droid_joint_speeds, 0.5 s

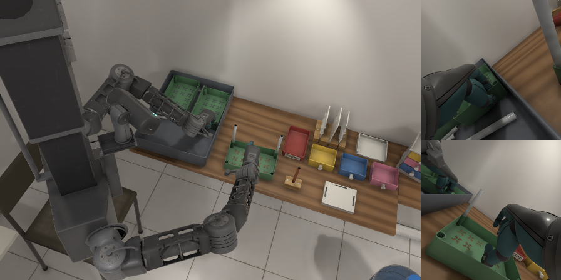R joints 97 12 -122 69 75 3 32, 689 98 83, 31 38 -87, 51 70 49, 28, tips 16 17 107, 16 77 108, 7 43 74, -10 40 66. L joints 90 54 -111 104 29 -80 106, 613 353 36, 22 21 -95, -73 -61 -30, 0, tips 15 -42 124, 21 -54 125, 5 -52 125, -13 -51 121. Torso joints 210. Base. Camera 61 -747 1500, 28 55 -79, 92 -38 6

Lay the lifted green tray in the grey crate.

[0.00, 0.00, 0.00, 0.00, 0.00, 0.00, 0.00, 0.71, 0.000, 0.000, 0.000, 0.000, 0.000, 0.000, 0.000, 0.000, 0.000, 0.000, 0.000, 0.000, -0.01, 0.00, 0.00, -0.02, -0.02, 0.02, 0.01, 0.99, 0.000, 0.081, 0.044, 0.004, -0.061, 0.031, 0.000, -0.029, 0.015, -0.002, -0.015, 0.005, 0.000, 0.000, 0.000, 0.000]
